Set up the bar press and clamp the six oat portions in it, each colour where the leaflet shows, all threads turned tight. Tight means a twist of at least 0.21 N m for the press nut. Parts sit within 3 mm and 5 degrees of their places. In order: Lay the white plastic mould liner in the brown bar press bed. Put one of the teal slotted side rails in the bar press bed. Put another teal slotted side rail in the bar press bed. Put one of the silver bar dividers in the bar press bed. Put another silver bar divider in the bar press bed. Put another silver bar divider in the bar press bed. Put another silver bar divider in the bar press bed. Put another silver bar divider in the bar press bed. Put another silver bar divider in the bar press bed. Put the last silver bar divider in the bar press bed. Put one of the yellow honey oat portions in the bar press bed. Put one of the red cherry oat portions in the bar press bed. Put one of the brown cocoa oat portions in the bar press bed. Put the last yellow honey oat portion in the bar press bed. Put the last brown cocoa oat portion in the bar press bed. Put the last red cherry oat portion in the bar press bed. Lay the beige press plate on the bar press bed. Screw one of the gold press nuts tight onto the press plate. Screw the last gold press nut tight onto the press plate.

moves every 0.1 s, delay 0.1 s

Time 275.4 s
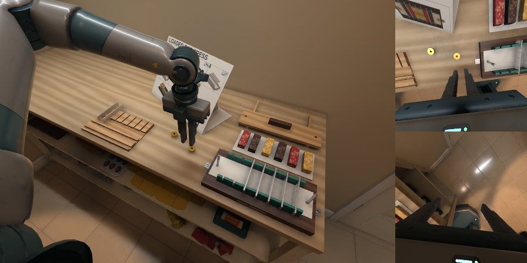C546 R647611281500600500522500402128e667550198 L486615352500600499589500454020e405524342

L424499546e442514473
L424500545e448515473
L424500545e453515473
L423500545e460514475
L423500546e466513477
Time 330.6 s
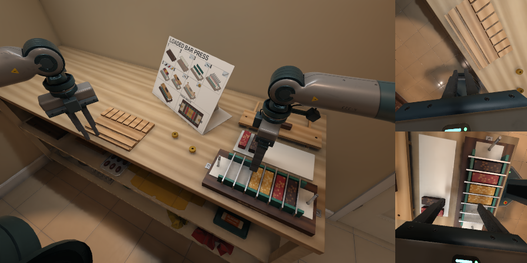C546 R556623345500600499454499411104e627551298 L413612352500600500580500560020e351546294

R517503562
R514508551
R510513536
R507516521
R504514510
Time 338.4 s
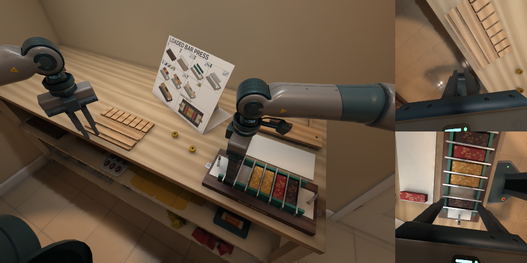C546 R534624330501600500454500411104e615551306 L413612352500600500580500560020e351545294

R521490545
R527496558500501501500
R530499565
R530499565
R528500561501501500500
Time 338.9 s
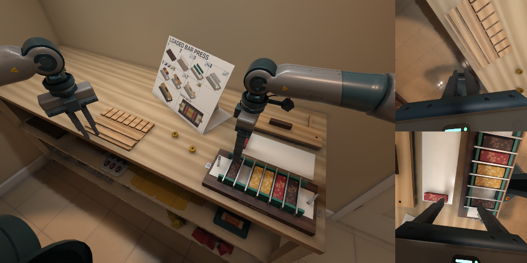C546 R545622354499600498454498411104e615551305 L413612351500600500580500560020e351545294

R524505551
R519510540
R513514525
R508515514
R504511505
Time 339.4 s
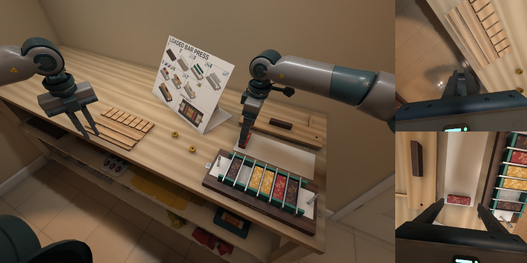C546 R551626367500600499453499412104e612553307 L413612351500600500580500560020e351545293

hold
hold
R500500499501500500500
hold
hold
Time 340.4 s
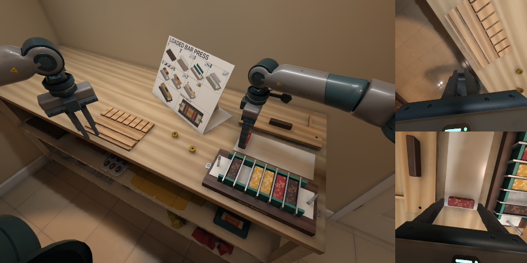C546 R551632368500600500453500412104e612557307 L413612351500600500580500560020e351545293

R500504498
hold
hold
hold
R501499499500500500474
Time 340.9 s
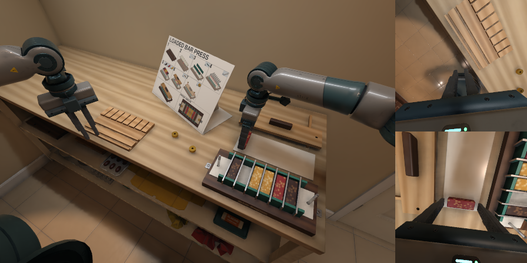C546 R551633367500600500453500412101e612558307 L413612351500600500580500560020e351545293

hold
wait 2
R501500499500500500496
hold
hold
R500487497
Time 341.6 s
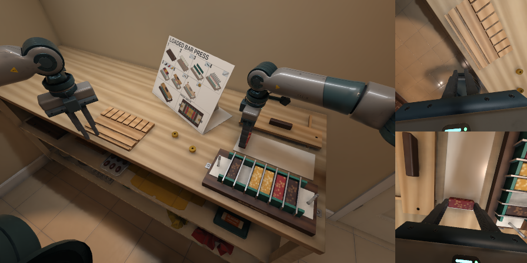C546 R551633368500600500453500412079e611558308 L413612351500600500580500560020e351545294

R499474493501500501500
R496461480502500503500
R493456463503499505500e526477485 Le501498502
R490460445504499507500
R488467433504499509500
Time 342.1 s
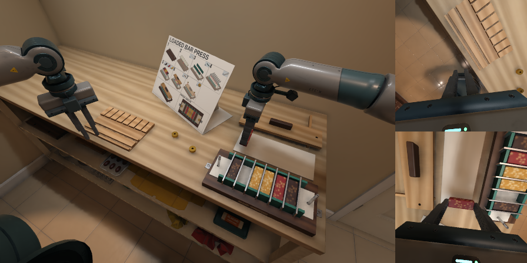C546 R549621358496600503454501411079e619551303 L414612351500600500580500560020e351545293

R486474427504499510500
R486477427504500510500
R487483434503500509500
R488489444502500508500
R491502456501499506500
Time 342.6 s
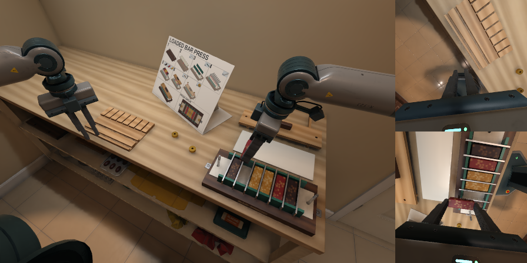C546 R544613333484598510454501411079e633549293 L413612352500600500580500560020e351545294

R493513467501499505500e511512490
R496520479
R498520488
R500514494
hold
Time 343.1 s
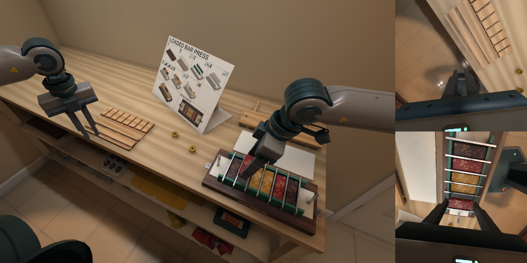C546 R542619324480597510455500411079e636554290 L413612352500600500580500560020e351545294

hold
R500500498
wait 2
R502501499
R503502499
R503503499500499499500
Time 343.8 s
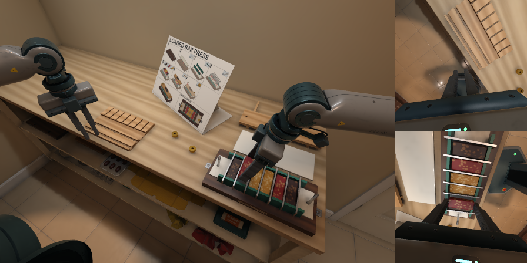C546 R542620324480597510455500411079e636555290 L413612352500600500580500560020e351545294

R502503499
R501503499
R501503499500500500500
R502503498
R503503497499500498500
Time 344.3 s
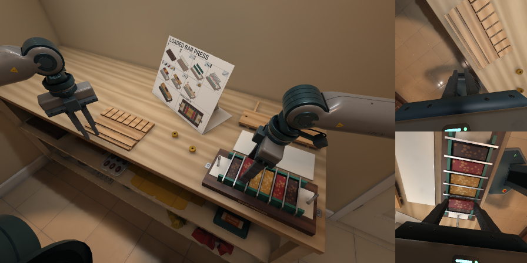C546 R542621324480598510455500411079e636556290 L413612352500600500580500560020e351545294

R502504498497500493500
R500505499494500488500
R499508500493500485500
R498510500492500484500
R499508500
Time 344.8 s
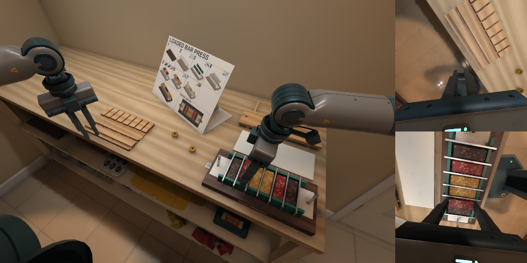C546 R542624324494600502455500411079e627553298 L413612352500600500580500560020e351545294

R499506499497500493500
hold
hold
hold
hold
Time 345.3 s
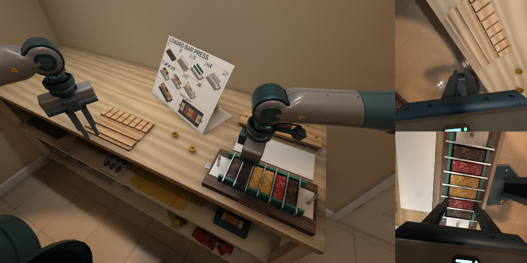C546 R542626324501600499455500411079e623553301 L413612351500600500580500560020e351545294

R501499499500500500524
hold
R501499499
hold
R502493501
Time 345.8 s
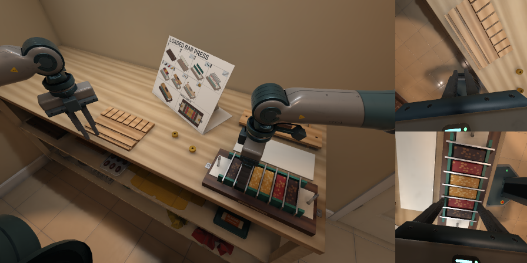C546 R542626324501600499455500411103e623553301 L413612352500600500580500560020e351545294

R505481506
R514476519501500501488
R526479538e509486493
R538486555500500500486
R545492566500500500500
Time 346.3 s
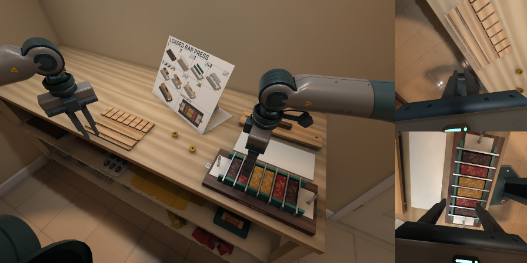C546 R550619337500600499455500411080e626548299 L413612352500600500580500560020e351545294

R548495570500500500490
R549495571
R549496571501501500489
R549496571
R548496570502500499491
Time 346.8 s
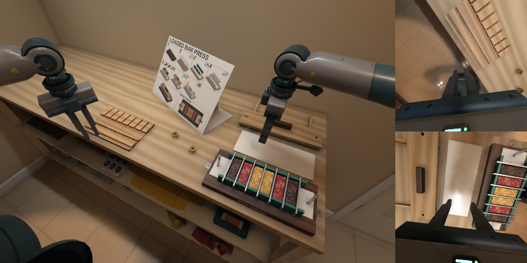C546 R567618363499600498455498411059e624549300 L413612351500600500580500560020e351545294

R547496568
R542500560502500499495
R535506550
R525513535
R515518521
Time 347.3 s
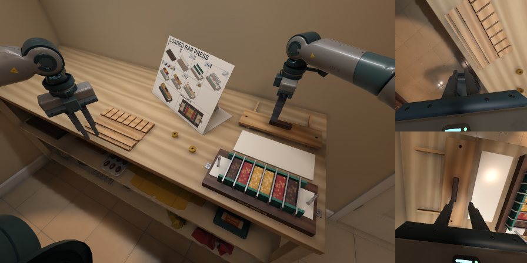C546 R582619386499600499455499411045e614550306 L413612351500600500580500560020e351545293

R508516510
R503511503
hold
hold
R501500499
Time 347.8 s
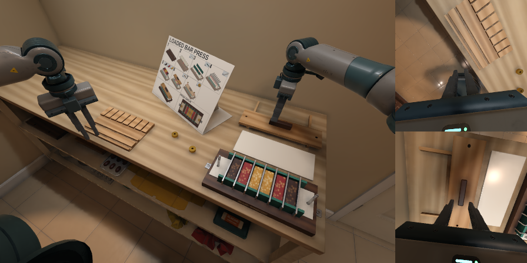C546 R584623388500600500455500411045e612553307 L413612351500600500580500560020e351545293

hold
hold
R501507499
R501515499
R501521498
R500522498
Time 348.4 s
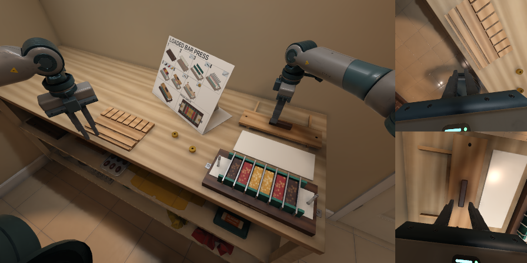C546 R584627389500600500455500411045e612555308 L413612351500600500580500560020e351545293

R500518498
R500514498
R501508499
hold
hold
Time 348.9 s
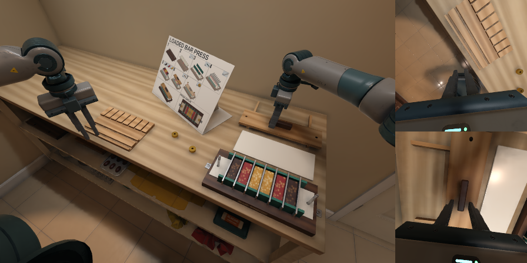C546 R584633389500600500455500411045e611558307 L413612351500600500580500560020e351545293

hold
R500499498500499500460
R500499498500499501460
R500499498500500501466
hold
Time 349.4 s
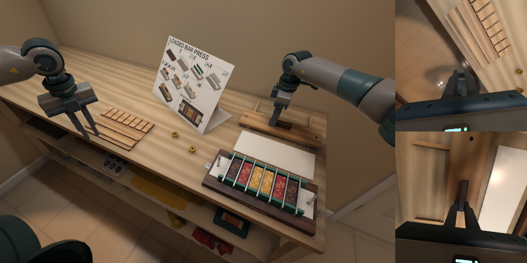C546 R584633389500600500455500411019e611558307 L413612351500600500580500560020e351545293

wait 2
R499487496
R496475491
R487467475500500500500
R477466456
R468471441
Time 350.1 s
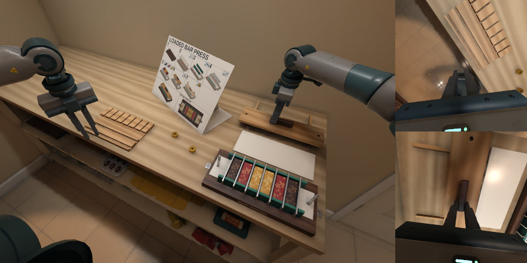C546 R579624380500600501455501411019e617554304 L413612351500600500580500560020e350545293

R465473433e530482480
R464476430
R463477429
R463477429
R462476428
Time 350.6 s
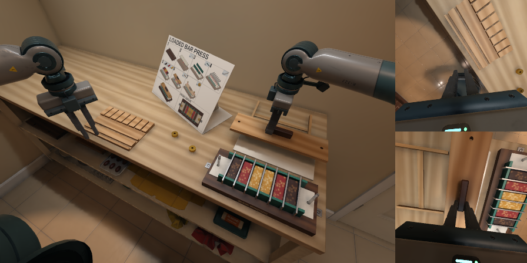C546 R565614354500600501455501411019e628547297 L413611351500600500580500560020e350545293

R462476429
R463477430
R466479435
R471483443e495484502
R476492453e493489504
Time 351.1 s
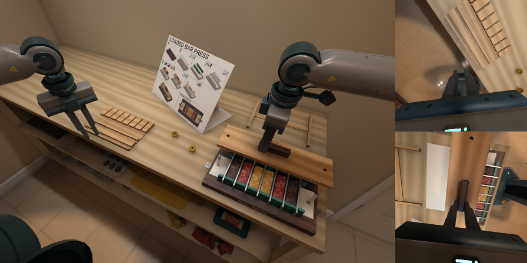C546 R552607331500600501455501411019e629541295 L413611351500600500580500560020e351545294

R482500464499500500500e493497505
R488509476e495506505
R493513486e497510504
R497510493e497506503
hold
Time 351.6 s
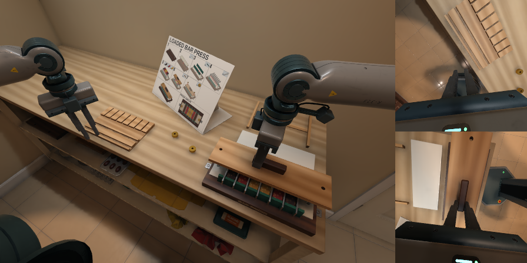C546 R547611322500600500455500411019e628542296 L413612352500600500580500560020e351545294

R500501498
hold
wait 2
R501501498500502499500
R502504498
R502505498
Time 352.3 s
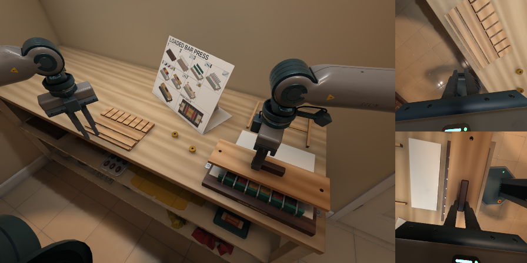C546 R547612322500600500454500411019e628543297 L413612351500600500580500560020e351545294

R501505499500499500500
R501503499
hold
hold
hold
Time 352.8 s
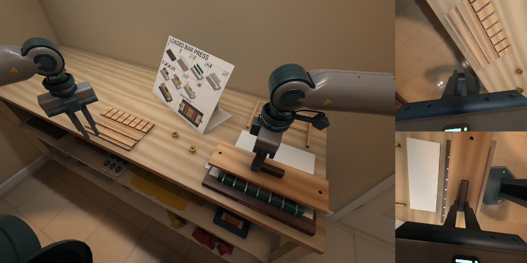C546 R547614322500600500454500411019e628544297 L413612351500600500580500560020e351545294

R501501499
R501505499
R501510498
R501514498
R501516498
R500517499
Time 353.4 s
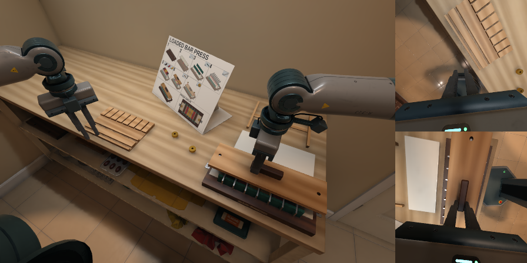C546 R547618322500600500454500411019e628547297 L413612351500600500580500560020e351545294

R500514499
R500510499
hold
R501501498
R501500498
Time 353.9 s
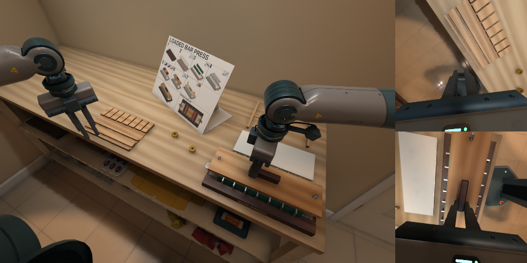C546 R547623322500600500454500411019e628550297 L413612351500600500580500560020e351545294

hold
hold
R501501499500500500526
hold
hold
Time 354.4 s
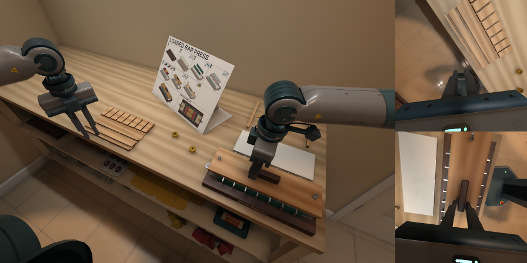C546 R547623322500600500454500411045e628550297 L413612352500600500580500560020e351545294

hold
R500491498
R500477498
R492464504500496500500
R479456515500489500500
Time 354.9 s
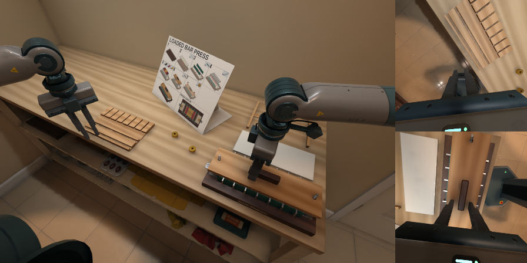C546 R546618322500600500455500411045e628547297 L413612352500600500580500560020e351545294

R462464527500480500500
R447482538500473500500
R437501544500468500500e435502537
R433512547500466500500
R432516548501465501503
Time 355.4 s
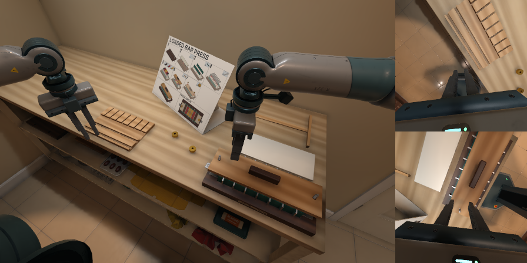C546 R527611336500600499488499401045e607543309 L413612352500600500580500560020e351545294

R433517547501466501500
R439519544501468501500
R447523538502473500500
R459529529502478500500
R470537521502484500500
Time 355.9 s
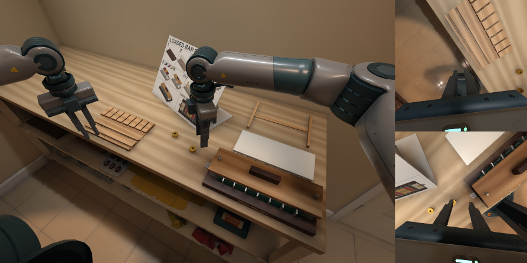C546 R504619353501600499529499404048e581549318 L414612351500600500580500560020e351545294

R481539513502490501500
R490534507
R496524503501498501500
R499513501
hold
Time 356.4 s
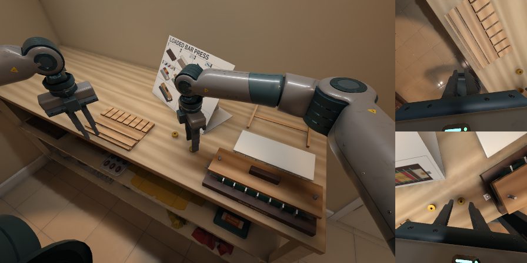C546 R498632357500600500538500407048e574557319 L414612351500600500580500560020e351545294

hold
R501500499
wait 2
R501508498
R501516498
R501520498
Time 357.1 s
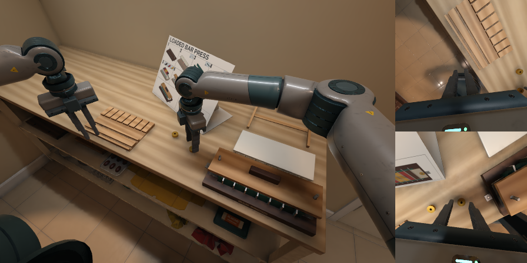C546 R499633357500600500538500407048e575559319 L414612351500600500580500560020e351545294

R501517498
R501511498
hold
hold
hold
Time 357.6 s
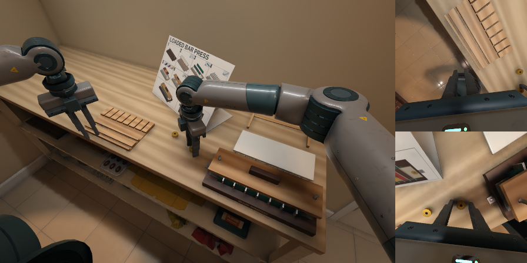C546 R499639357500600500538500407048e574561319 L414612351500600500580500560020e351545294

R500499499500499500460
R500499499500499500460
R500499499500500500460
R501499499501500500490
R501499499501500500490
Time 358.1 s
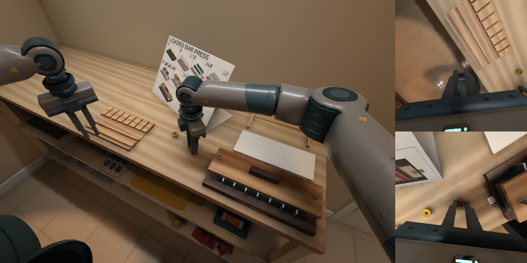C546 R499639357500600500538500408025e574561319 L414612351500600500580500560020e351545294

R501499499500500500490
hold
hold
hold
hold
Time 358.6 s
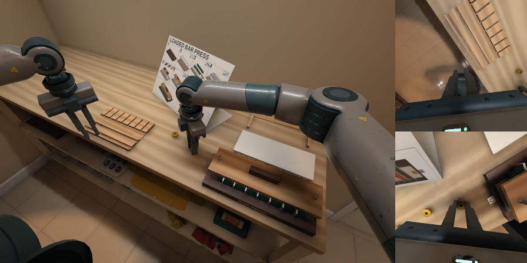C546 R499639357500600500538500408025e574561319 L414612351500600500580500560020e351545294

hold
R502484498 L515502504500499500503
R505468496501497500500 L531505510500498500509
R515449490501491500500 L552510518e532474550
R529441482500482500500 L568513525500497500505e545470563
R546446471499472500500 L578516528500497500500e558471571
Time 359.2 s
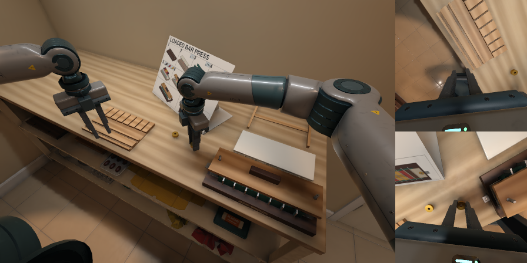C546 R502627355500600501546501411025e580554318 L427615357500600500579500561034e359538306

R560458462499464500500 L583517529500496500506
R569469456499458500500 L585517530501496499500
R574476453499454499500 L585517530501496499505
R575480452499453499500 L583517529501496499500e577493557
R575482451499452499500 L579517528501497499503e574497549
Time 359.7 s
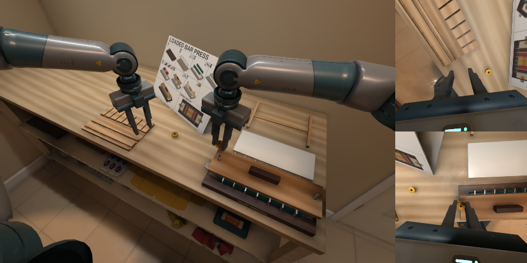C546 R527614339499600501586501448025e608546309 L458622369499600499575501566045e386530332

R576483451499452499500 L568519524501497499500
R576483451499452499500 L554520519
R576484451499452499500e568494445 L535522512
R575484451499453499500 L519521506
R572484453499454499500 L508515502
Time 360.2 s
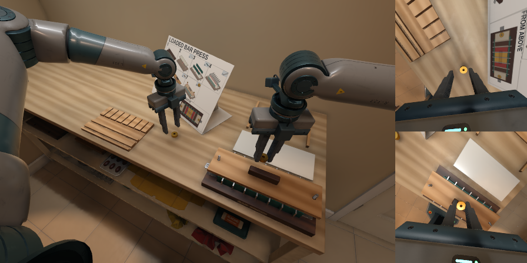C546 R557607321499600501599501511025e636544289 L478630376499600499574501568048e405532344

R568486455499457499500
R559493462499463499500
R550503468499469499500
R537517476499476499500
R527528483499483499500e518518471
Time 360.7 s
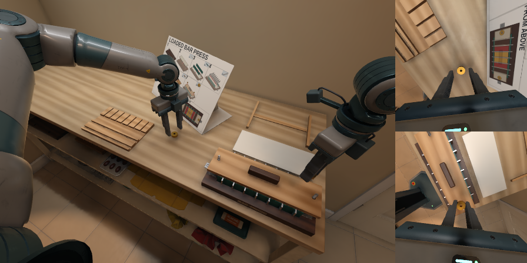C546 R580607306500600500581500559025e654546267 L479632377500600500574500568048e406533345

R516531489500490499500
R508527494500495500500
R503517496
R501508498500499500500
hold
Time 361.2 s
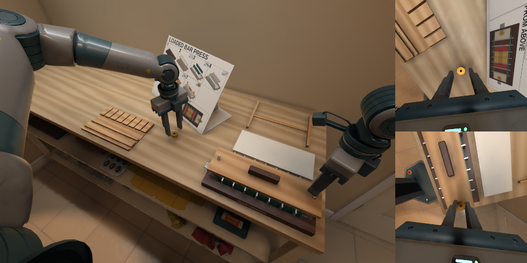C546 R583615304500600500577500564025e657551261 L479632377500600500574500568048e406533345

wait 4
R499499499 L499500499
R498499499
hold
hold
hold
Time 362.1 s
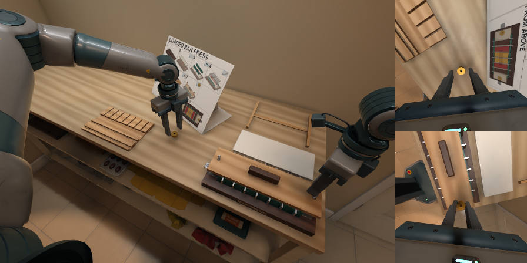C546 R583616304500600500576500564025e657552262 L479632377500600500574500568048e406533345

hold
L500507499
L500515499
L500519499
L500517499
L499511499
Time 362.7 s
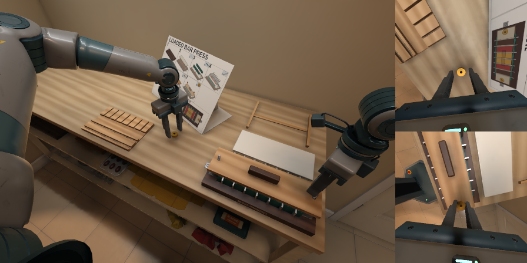C546 R583616304500600500576500564025e657552262 L479637377500600500574500568048e407536346

hold
hold
L500500499
L500500499500500500460
L500500499500500500460
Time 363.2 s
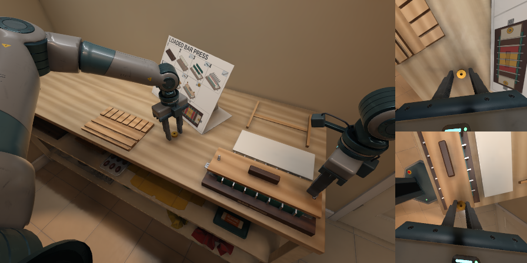C546 R583616304500600500576500564025e657552262 L479639377500600500574500568042e407537346

L500499499500500500460
L500499499500500500490
L500499499500500500490
L500499499500500500490
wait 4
L502487497
L507476492500499500500e503485499
